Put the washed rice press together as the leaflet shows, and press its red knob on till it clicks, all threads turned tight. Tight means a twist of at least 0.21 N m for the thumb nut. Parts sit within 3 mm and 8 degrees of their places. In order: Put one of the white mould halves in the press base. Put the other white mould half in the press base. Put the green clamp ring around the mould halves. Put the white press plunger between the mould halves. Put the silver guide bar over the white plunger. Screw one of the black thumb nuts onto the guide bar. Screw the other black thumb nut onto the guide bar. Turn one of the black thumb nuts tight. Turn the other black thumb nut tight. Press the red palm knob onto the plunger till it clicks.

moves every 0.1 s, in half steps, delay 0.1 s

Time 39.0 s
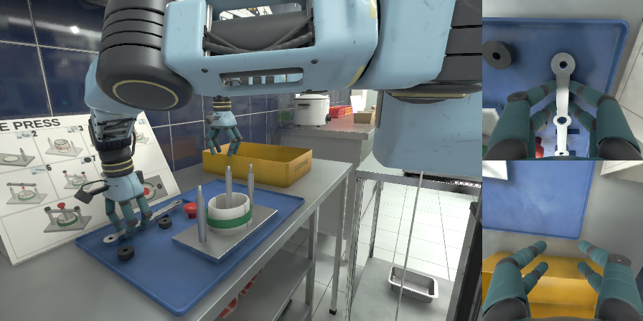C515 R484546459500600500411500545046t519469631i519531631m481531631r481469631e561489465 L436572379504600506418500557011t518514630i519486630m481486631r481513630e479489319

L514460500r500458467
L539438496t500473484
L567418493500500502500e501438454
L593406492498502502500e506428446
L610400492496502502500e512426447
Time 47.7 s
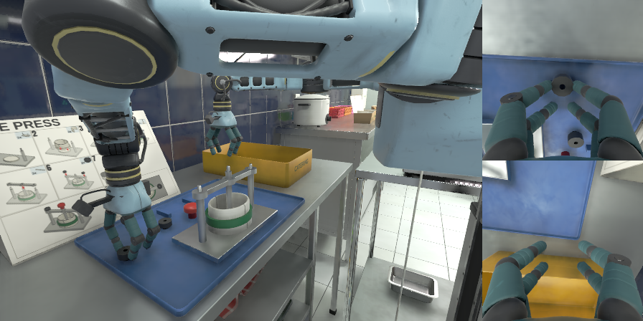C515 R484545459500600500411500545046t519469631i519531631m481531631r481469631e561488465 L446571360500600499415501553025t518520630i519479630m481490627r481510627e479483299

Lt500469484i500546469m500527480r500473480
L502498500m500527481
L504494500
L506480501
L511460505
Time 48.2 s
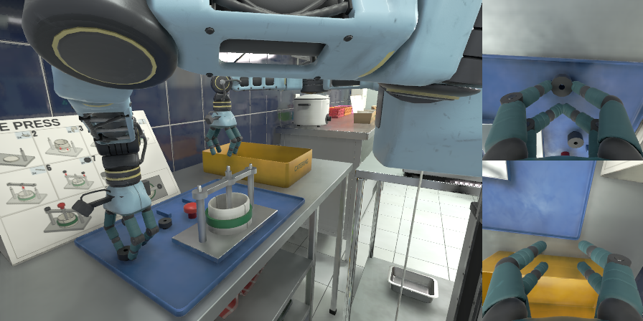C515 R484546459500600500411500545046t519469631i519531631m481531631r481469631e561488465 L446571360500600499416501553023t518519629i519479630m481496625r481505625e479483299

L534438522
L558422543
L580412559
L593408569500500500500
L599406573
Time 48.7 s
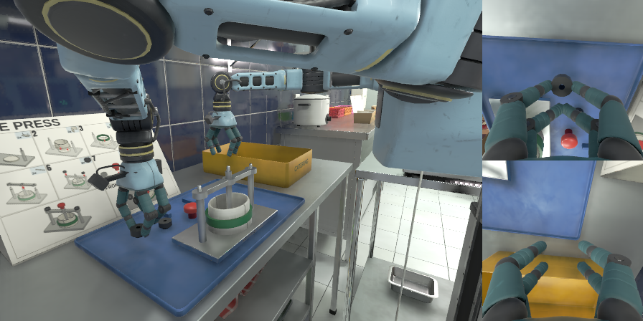C515 R484545459500600500411500545046t519469631i519531631m481531631r481469631e561488465 L453559365500600500415500553023t518519629i519479630m481496625r481505625e480478299

L602406574
L602406574e506450551
L602408574e509448559
L606414576
L608424578
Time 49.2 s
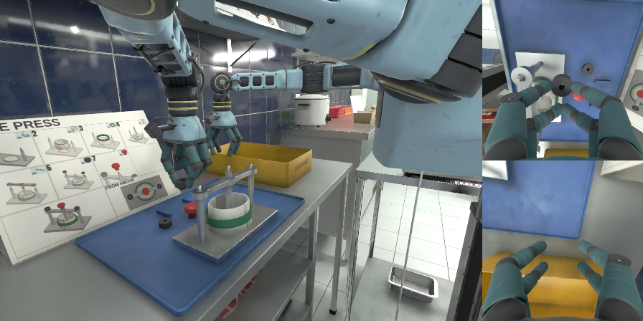C515 R484546459500600500411500545046t519469631i519531631m481531631r481469631e561489465 L473541380499600500415499553023t518519629i519479630m481496625r481505625e481468306

L615450585
L621478588
L621502588
L616514583
L591522566
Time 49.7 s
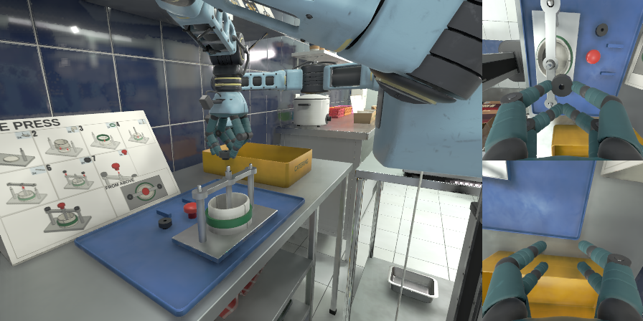C515 R484545459500600500411500545046t519469631i519531631m481531631r481469631e561489465 L495531397499600499415500553023t518519629i519479630m481496625r481505625e484462323

L564524543t501471485m500527479
L536518524
hold
hold
hold
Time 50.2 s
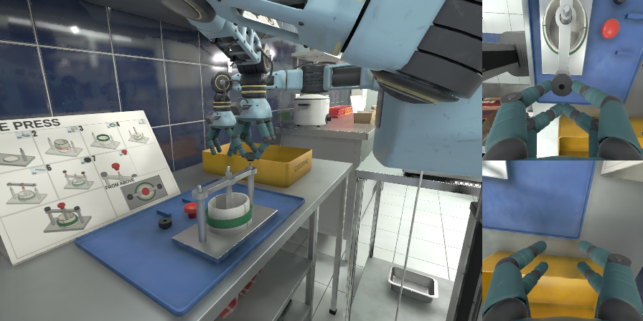C515 R484546459500600500411500545046t519469631i519531631m481531631r481469631e561489465 L508535407500600499415500553023t519519629i519479630m481496625r481505625e488463335

L502500498
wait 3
L500500496
hold
L500500496
Lt499471486i500546468
hold
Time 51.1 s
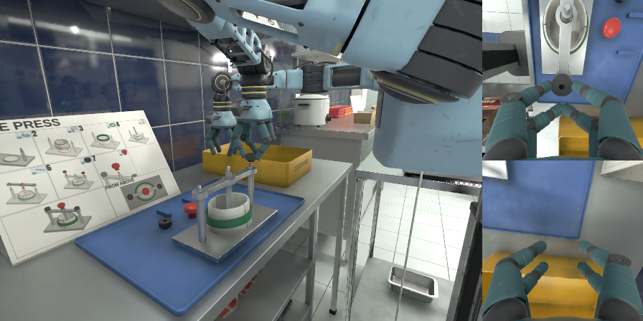C515 R484546459500600500411500545046t519469631i519531631m481531631r481469631e561489465 L508536407500600500415500553023t519519629i519479630m481496625r481505625e487463335

hold
L500500498498500498500
L498504500499500492500
L498508500497500490500
L498510500
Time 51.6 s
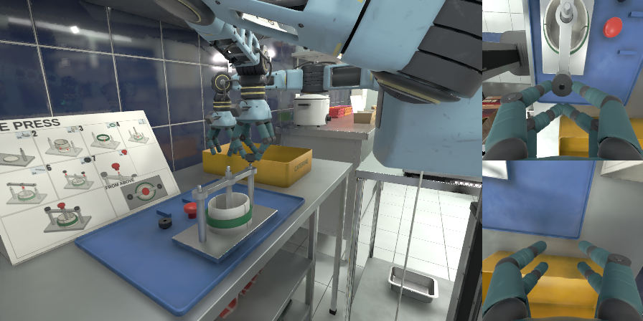C515 R484545459500600500411500545046t519469631i519531631m481531631r481469631e561489465 L508536407503600499416503553023t518519629i519479630m481496625r481505625e487464335

L498512500
L500512498
R502498498 L502512498
L502512498
L502510498
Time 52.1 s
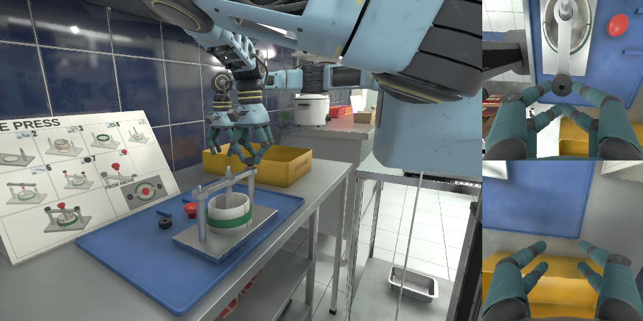C515 R484545459500600500411500545046t519469631i519531631m481531631r481469631e561489465 L507539407505600498416505553023t518519629i519479630m481496625r481505625e487466335

hold
hold
L507504493500548498500e498508502
L513504487500596498500e498508502
L516504482500634498500e494516499
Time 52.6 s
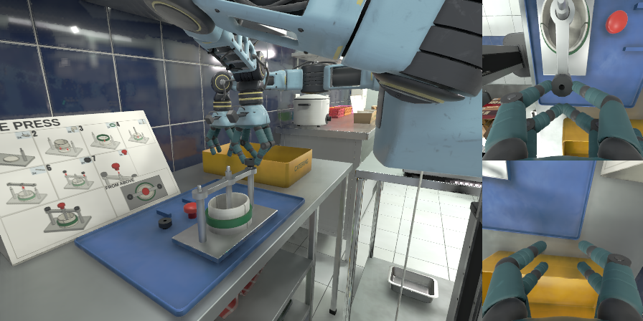C515 R484545459500600500411500545046t519469631i519531631m481531631r481469631e561489465 L508539406505600498423505563023t518519629i519479630m481496625r481505625e486466336

L515504477500648500500e492518497
L511504475500654500500e491520493
L507504475500646500500t500477490i500538478m500521485r500478486e491518491
L504504480498606498500t500492498i500514495m500508496r500492496
L501502488498560498500t500501500i500499500m500499500r500501500
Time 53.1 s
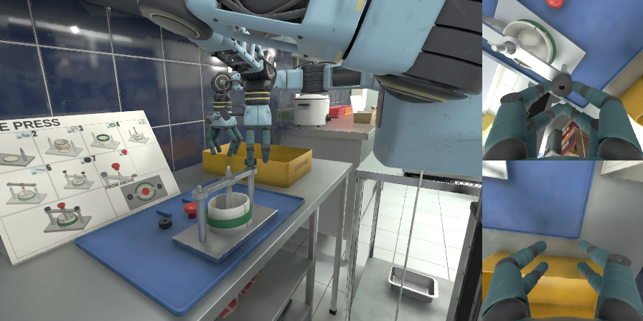C515 R485546459500600500411500545046t519469631i519531631m481531631r481469631e561489465 L510539402500600495512505599024t518519629i519479630m481496625r481506625e485468335

Lt500503500i500497500m500497500r500503500
L502498496t500501500i500499500m500500499r500500499
L500482496500502500500t500501500i500499500m500499500r500501500
L496464496500494500500t500509501i500492500m500486503r500513503
L477456491502466502500t500511501m500481504r500517504
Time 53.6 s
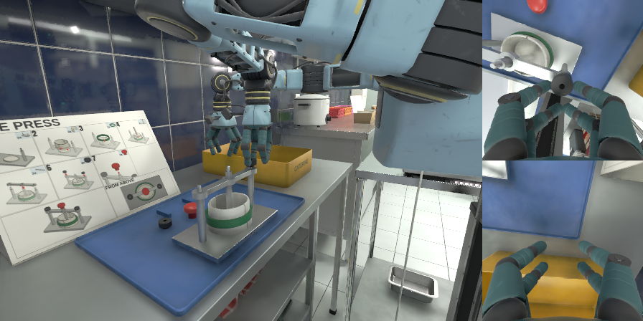C515 R484546459500600500411500545046t519469631i519531631m481531631r481469631e561488465 L510537401500600494528505596033t518524630i519475631m481491626r481510626e485468333

L457458487502434504500t500508501i500495500m500481504r500518504
L438472481502406504500t500502500m500487503r500512503
R503498494500498500500 L426484480501390506500t500499500m500492502r500508502
R508494481500490500500 L422494477501384506500
R514490461500478500500 L422498477501382506500e498488468
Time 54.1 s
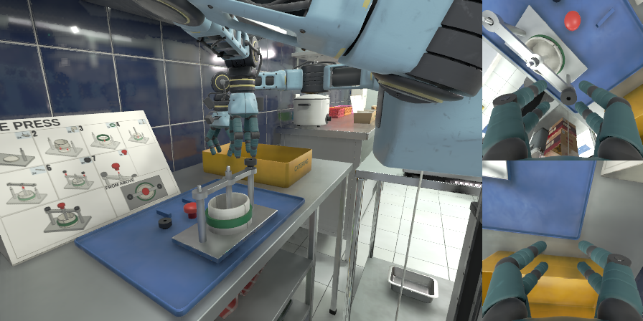C515 R485545459500600500411500545046t519469631i519531631m481531631r481469631e561488465 L499532399500600495475504597045t518531631i519470631m481471631r481528631e484466328

R528480429500460500500 L422504477504380504500e497490470
R538474398500444500500 L422512477504380504500m500499500r500501500
R546468376500434500500 L420526477502380504500
R549468367500428500500 L420544477502380504500
R551466365498426500500 L420558477502380504500
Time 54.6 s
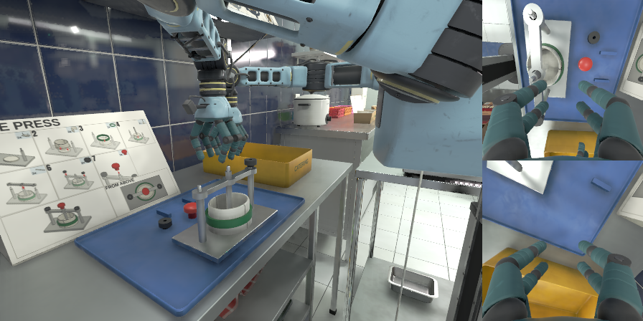C515 R490541442500600500401500514046t519469631i519531631m481531631r481469631e563487467 L483534395501600497411502545044t518530631i519470631m481470631r481530631e483464321

R551466363498424498500 L422568477502382504500
R551466365498424498500e473482475 L422572477502382504500
R551468371500428498500e467480468 L422574477502382504500
R542472392500440498500 L422574477502380504500
R531480417498454498500 L422574477502380504500
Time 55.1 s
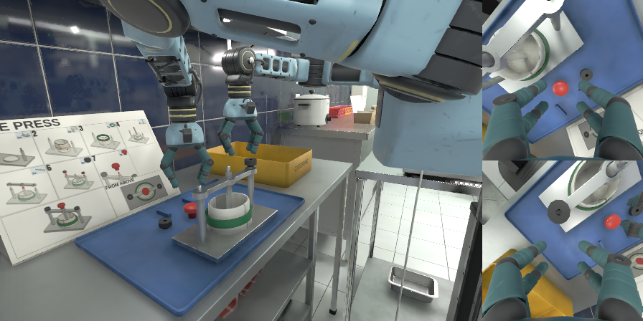C515 R500534415499600501407500463046t519469631i519531631m481531631r481469631e560483464 L466549391501600498407500463044t518530631i519470631m481470631r481530631e481470320

R520488450498472498500 L424572479502382502500e494536515
L428568482502390502500e496536518
L439556485502408502500e498530518
R504498498 L457542487502432502500
L475524493502460504500
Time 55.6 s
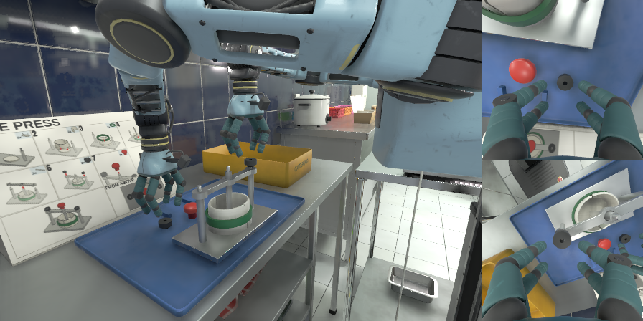C515 R503533407500600500415500448046t519469631i519531631m481531631r481469631e557482460 L451563387501600499459500409044t518530631i519470631m481470631r481530631e480477322

L491510495502480502500
L498502498
hold
hold
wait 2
L504498502
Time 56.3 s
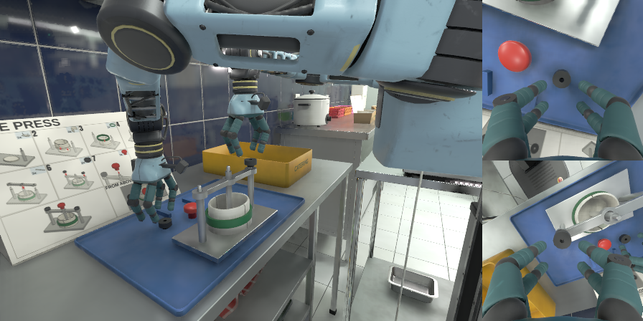C515 R503533407500600500415500448046t519469631i519531631m481531631r481469631e557482461 L449565386500600500471500404044t518530631i519470631m481470631r481530631e480479323

R504500502 L504496502
hold
hold
hold
hold
L502510500
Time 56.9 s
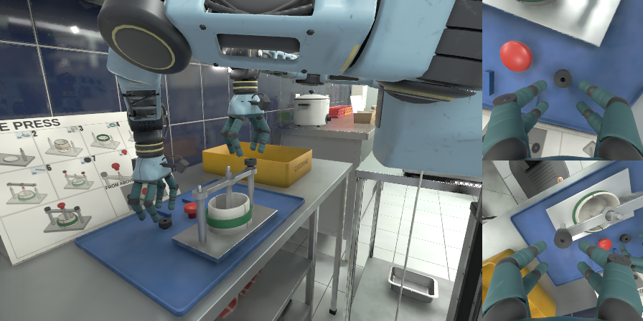C515 R503533407500600500415500448046t519469631i519531631m481531631r481469631e557482461 L449565387500600500471500404044t518530631i519470631m481470631r481530631e480478323

L502520500
L502528500
L504530498t500494500i500505500m500506500r500494500
L504526498t500488500i500511500m500512500r500488500
L502518498500500502500t500488500i500511500m500512500r500488500
